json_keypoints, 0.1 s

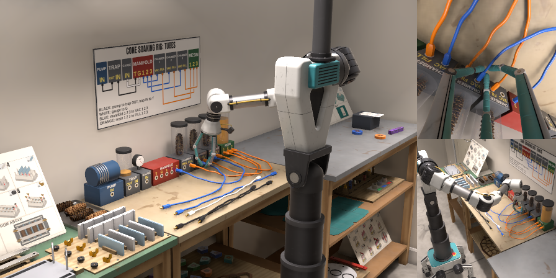R 672 -283 882, 19 3 -98, -12 99 0, 12, tips 0 -12 200, 10 6 200, -12 7 200. Base. Camera -891 1451 1634, 64 -72 -26, -75 -66 0
{"arm": {"points": [649.4, -286.4, 999.8, 673.9, -299.2, 881.9, 670.1, -267.5, 882.0], "thumb": [0.0, -11.9, 199.8], "index": [9.9, 5.8, 199.7], "middle": [-11.8, 6.9, 200.3]}, "base": [0.0, 0.0, 0.000]}

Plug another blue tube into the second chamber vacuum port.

{"arm": {"points": [650.5, -287.4, 1001.2, 674.3, -294.3, 883.4, 671.9, -274.5, 883.4], "thumb": [0.0, -10.9, 199.8], "index": [4.9, 2.8, 199.7], "middle": [-5.8, 2.9, 199.3]}, "base": [-0.1, 0.0, 0.000]}
